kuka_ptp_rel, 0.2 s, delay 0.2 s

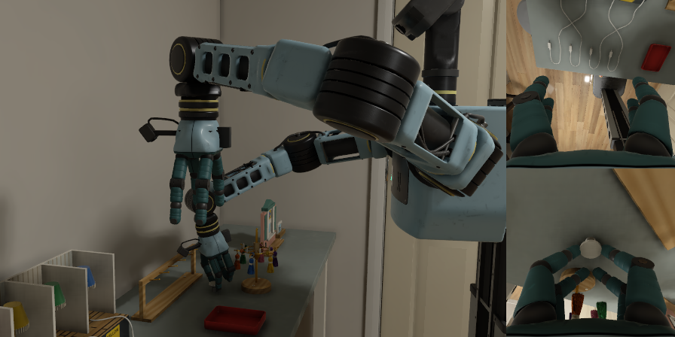R joints 80 30 -106 62 91 -82 88, 521 -255 830, -21 -15 -97, 57 -82 0, 24, tips 19 -20 131, 19 21 131, -19 10 128, -19 -10 128. L joints 123 56 -106 103 -70 97 -44, 453 254 1131, 0 0 -100, 0 -100 0, 112, tips 19 66 131, 19 -66 131, -19 -66 131, -19 66 131. Torso joints 727. Base. Camera 267 1004 1290, 14 -98 -13, -99 -14 1

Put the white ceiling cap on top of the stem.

R: PTP_REL {A1 1.75, A2 -0.76, A3 1.38, A4 1.51, A5 1.22, A6 -2.74, A7 5.24}
R: GRIP(9.2)
R: SET_thumb({thumb_x 0.0, thumb_y -4.5, thumb_z 1.7})
R: SET_index({index_x 0.0, index_y 6.1, index_z 2.3})
R: SET_middle({middle_x 0.0, middle_y 5.9, middle_z 1.9})
R: SET_ring({ring_x 0.0, ring_y -7.3, ring_z 2.9})
